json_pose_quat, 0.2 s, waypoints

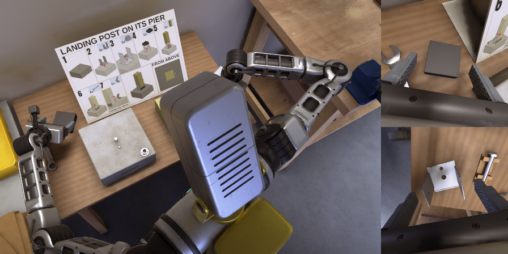R 302 -341 891, 1 3 -100, 99 13 1, 96. L 635 132 829, 44 -55 -71, -78 -62 0, 89. Base. Camera -3 219 1914, 26 -35 -90, -69 -72 7
{"right": {"position": [0.302, -0.341, 0.891], "rotation": [0.007, -0.658, -0.753, -0.014], "gripper": 0.096}, "left": {"position": [0.635, 0.132, 0.829], "rotation": [0.166, 0.833, -0.401, 0.344], "gripper": 0.089}, "base": [0.000, 0.000, 0.000]}

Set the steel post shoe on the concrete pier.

{"right": {"position": [0.300, -0.355, 0.884], "rotation": [0.000, -0.645, -0.764, 0.000]}, "left": {"position": [0.636, 0.132, 0.829]}}
